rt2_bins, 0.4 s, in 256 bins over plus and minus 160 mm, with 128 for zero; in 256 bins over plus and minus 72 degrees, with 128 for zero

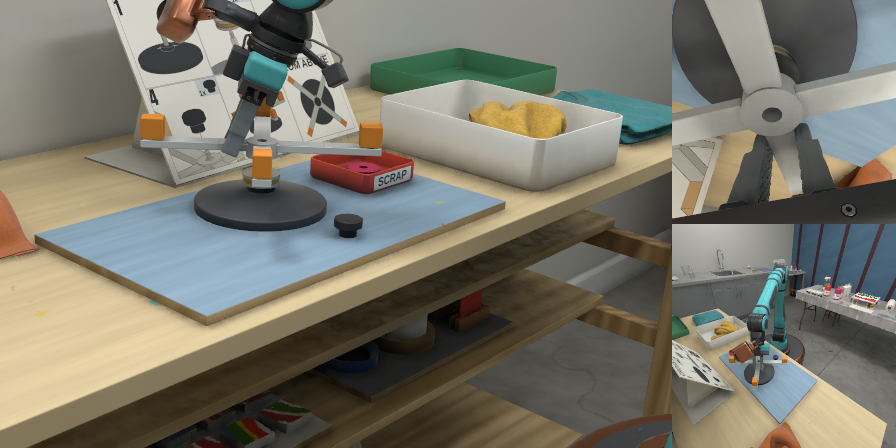R 736 7 98, 36 7 -93, -19 98 0, 21. Camera 456 1260 466, 11 -93 -34, -99 -13 5

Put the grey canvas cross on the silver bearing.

0 128 128 117 128 128 128 253
